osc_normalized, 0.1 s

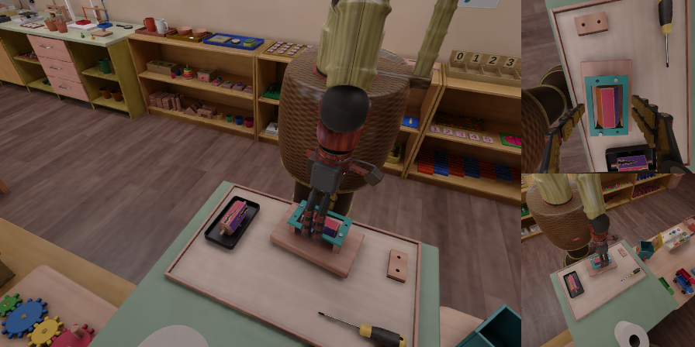R 403 88 803, 0 0 -100, 100 -7 0, 95. Camera 853 170 1312, -67 -36 -65, -47 88 0

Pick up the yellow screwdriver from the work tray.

[0.000, 0.000, 0.000, 0.000, 0.000, 0.000, -0.43]
